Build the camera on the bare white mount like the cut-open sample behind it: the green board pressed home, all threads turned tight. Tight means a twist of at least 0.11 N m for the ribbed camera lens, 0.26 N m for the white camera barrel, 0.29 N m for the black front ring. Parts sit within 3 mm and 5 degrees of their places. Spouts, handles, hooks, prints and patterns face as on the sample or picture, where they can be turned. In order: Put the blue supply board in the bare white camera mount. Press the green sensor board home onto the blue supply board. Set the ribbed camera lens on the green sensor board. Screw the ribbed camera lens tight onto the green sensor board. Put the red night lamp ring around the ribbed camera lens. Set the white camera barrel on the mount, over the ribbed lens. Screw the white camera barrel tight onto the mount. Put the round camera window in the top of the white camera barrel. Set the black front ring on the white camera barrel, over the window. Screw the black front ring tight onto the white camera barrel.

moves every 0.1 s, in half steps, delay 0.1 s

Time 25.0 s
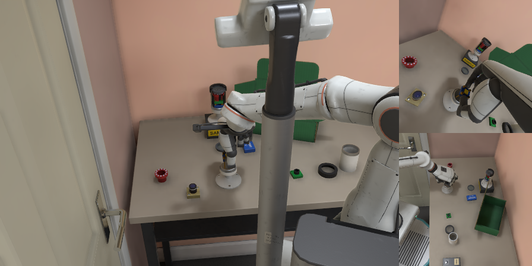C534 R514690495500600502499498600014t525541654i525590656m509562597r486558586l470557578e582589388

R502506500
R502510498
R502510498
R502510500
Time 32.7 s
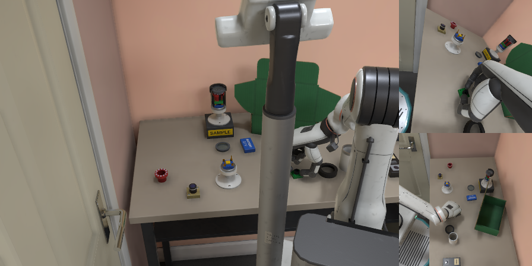C534 R568710497500600500418500557009t525544655i525588656m509562605r486557594l470556585e575588401

R502498498
Ri499500501
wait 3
Rt500501500i500499500
Rt500505500i501495500
hold
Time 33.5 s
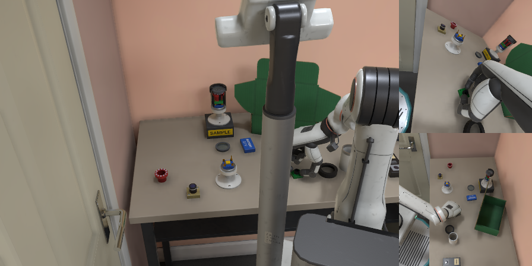C534 R568709497500600500418499557009t525545655i525588657m509562605r486557594l470556585e575588401

Rt500504500i501495500
Rt500498500i500495500
Rt500500499i500499499m500500499r500500499l500500499
R500502498t500502498i500498498m500500496r500500496l501500496
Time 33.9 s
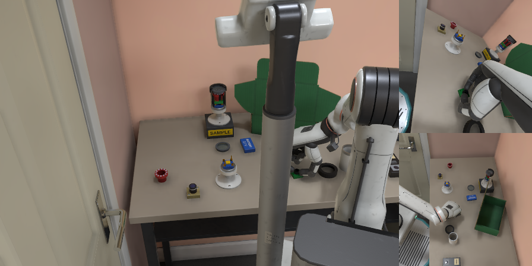C534 R568709497500600500418499557004t524547655i526583657m509562605r486557594l470556585e575588401

Ri500500499m500500495
Rt500504499i500498500m500500495r500500496l501501496
Rm500500495r500500496l501501496
Rm500500496r500500496
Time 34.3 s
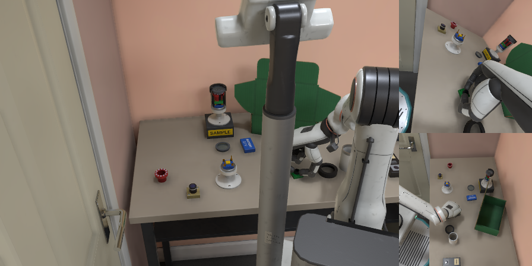C534 R568710497500600500418500557003t524548654i526583656m509562600r486557589l470556580e575588401

Rm500500496r500501496l500501497
R500492500
R500482500
R492468500t501503499m500501499r499502498l500500499
